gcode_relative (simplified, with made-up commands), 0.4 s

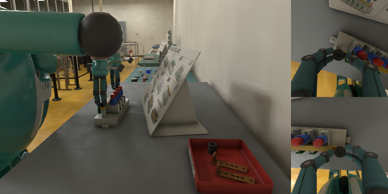R 337 -60 91, 0 1 -100, -20 -98 -1, 28, tips 0 -23 145, 12 22 147, -12 22 147. L 407 159 89, 0 -1 -100, 5 -100 1, 28, tips 0 23 146, 12 -22 147, -12 -23 147. Base. Camera 321 -855 317, 21 94 -27, 98 -22 -2

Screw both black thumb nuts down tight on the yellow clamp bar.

T1 G91 G1 X0.0 Y0.0 Z0.0 A0.0 B0.0 C-1.4 S8.4
T1 M100 (thumb) 0.0 4.9 0.0
T1 M100 (index) 0.0 -4.8 0.1
T1 M100 (middle) 0.0 -4.5 0.1
T2 G91 G1 X0.0 Y0.0 Z0.0 A0.2 B-0.4 C-1.4 S8.1
T2 M100 (thumb) 0.0 -5.7 0.0
T2 M100 (index) 0.0 4.2 0.1
T2 M100 (middle) 0.0 5.7 0.1
